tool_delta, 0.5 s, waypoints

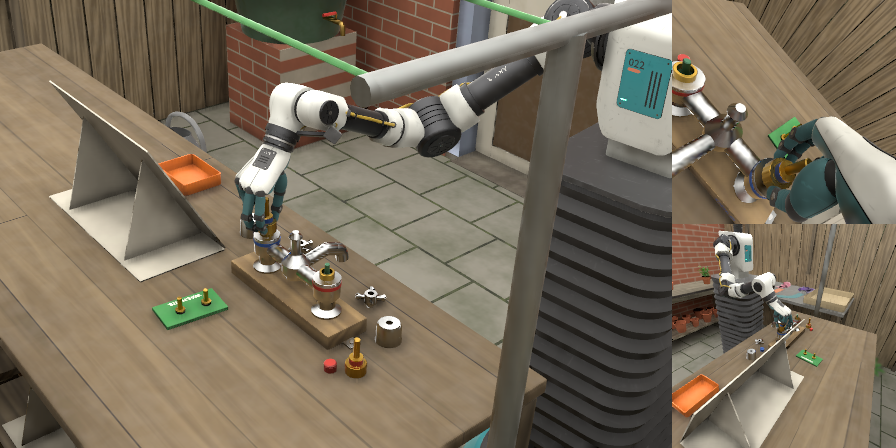R -111 821 1386, -1 100 1, -56 0 -83, 28, tips 15 25 124, 24 68 125, 6 68 125, -10 41 57, -21 41 52. Base. Camera 949, 1 51 86, 100 -2 0

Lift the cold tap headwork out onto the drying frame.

R500500497500501500485t503531489i497485495m499483493r499502499l500501499 B500500500
